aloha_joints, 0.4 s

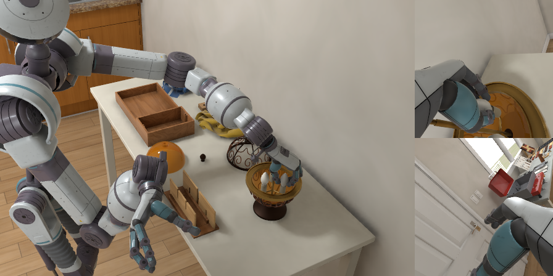R joints 30 -1 22 133 -63 -81 101, 490 -588 479, 69 -68 -25, -70 -72 0, 119, tips 21 -14 152, 30 130 154, 6 130 155. L joints 84 19 -88 72 43 -65 51, 866 5 178, 3 17 -99, -99 16 0, 21, tips 27 -39 152, 33 -79 154, 8 -81 154. Torso joints 562. Base. Camera 558 -1369 1379, 1 80 -59, 100 1 2
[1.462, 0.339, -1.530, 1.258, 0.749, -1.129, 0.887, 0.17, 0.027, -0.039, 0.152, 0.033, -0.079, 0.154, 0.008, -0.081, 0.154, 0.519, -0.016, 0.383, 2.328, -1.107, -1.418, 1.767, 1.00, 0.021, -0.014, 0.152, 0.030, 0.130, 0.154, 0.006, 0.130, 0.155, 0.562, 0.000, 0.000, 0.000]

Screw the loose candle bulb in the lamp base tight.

[1.462, 0.340, -1.529, 1.257, 0.752, -1.124, 0.880, 0.22, 0.028, -0.037, 0.153, 0.034, -0.083, 0.154, 0.008, -0.084, 0.154, 0.518, -0.016, 0.383, 2.327, -1.108, -1.418, 1.767, 1.00, 0.021, -0.014, 0.152, 0.030, 0.130, 0.154, 0.006, 0.130, 0.155, 0.562, 0.000, 0.000, 0.000]
